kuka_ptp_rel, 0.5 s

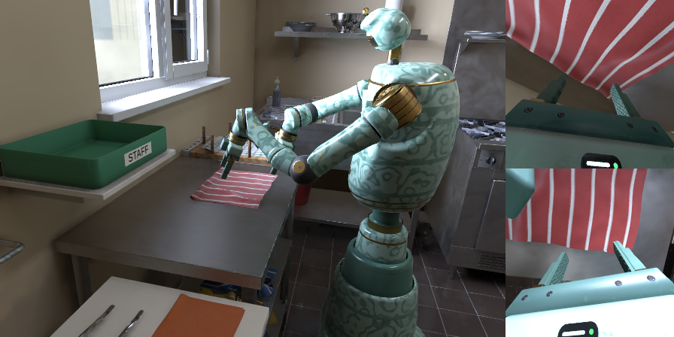R joints 70 8 -81 104 87 -125 110, 440 26 955, 38 -1 -92, 32 -93 15, 84. L joints 51 8 -33 84 61 -120 -86, 601 124 955, 38 -2 -92, -33 93 -15, 81. Torso joints 362. Base. Camera 205 1318 1413, 22 -91 -34, -97 -24 3

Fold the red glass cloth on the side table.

R: PTP_REL {A1 -2.64, A2 -7.17, A3 2.41, A4 -14.89, A5 -4.09, A6 6.92, A7 5.20}
L: PTP_REL {A1 10.91, A2 -7.39, A3 -7.25, A4 -26.11, A5 -2.83, A6 14.40, A7 -23.42}
L: GRIP(85.3)
